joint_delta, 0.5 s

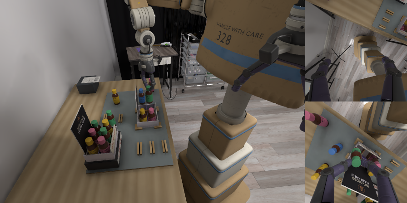R joints 105 42 -119 127 -68 -3 75, 301 -278 174, 0 0 -100, -12 99 0, 18, tips 0 -17 146, 0 17 146. L joints 137 31 -96 137 -70 40 -69, 242 191 376, 0 0 -100, 0 -100 0, 126, tips 0 75 146, 0 -74 147. Torso joints 646. Base. Camera 564 300 591, -34 -70 -63, -88 47 -4

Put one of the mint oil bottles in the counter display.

R453382525420512501504485t500513495i500483493 L501501501502501501502500
